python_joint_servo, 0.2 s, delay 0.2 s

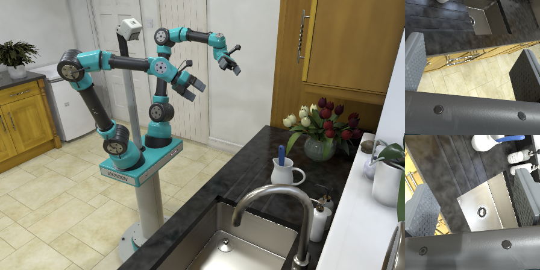R joints -31 -5 116 -30 29 139, 501 -150 1325, 70 37 -61, 71 -25 66, 83. L joints 2 -9 105 52 45 131, 478 277 1326, 68 -67 -29, -48 -71 51, 94. Camera 1121 -1214 1748, -44 78 -46, 88 48 -3
right.servo_j([-0.539, -0.092, 2.027, -0.520, 0.502, 2.434])
right.gripper.move(0.083)
left.servo_j([0.033, -0.163, 1.835, 0.903, 0.782, 2.286])
left.gripper.move(0.094)

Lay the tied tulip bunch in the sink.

right.servo_j([-0.555, 0.119, 1.941, -0.728, 0.441, 2.488])
right.gripper.move(0.078)
left.servo_j([0.034, -0.163, 1.835, 0.905, 0.785, 2.284])
